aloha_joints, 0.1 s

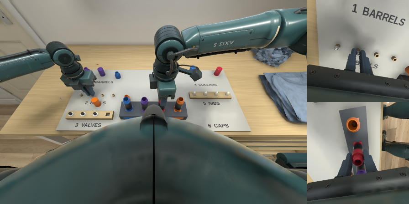R joints 96 23 -98 116 -87 83 -2, 345 -33 119, 0 0 -100, -100 -8 1, 28. L joints 75 62 -89 106 80 -80 45, 434 298 36, 1 0 -100, 1 -100 0, 10. Torso joints 364. Base. Head 0 57. Camera 99 0 478, 54 0 -84, 0 -100 0
[1.314, 1.078, -1.555, 1.848, 1.388, -1.395, 0.794, 0.09, 1.673, 0.397, -1.712, 2.031, -1.526, 1.441, -0.029, 0.26, 0.364, 0.000, 0.000, 0.000, 0.002, 0.999]

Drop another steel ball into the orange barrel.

[1.314, 1.078, -1.555, 1.848, 1.388, -1.395, 0.793, 0.00, 1.673, 0.396, -1.712, 2.032, -1.530, 1.440, -0.015, 0.00, 0.364, 0.000, 0.000, 0.000, 0.003, 0.998]
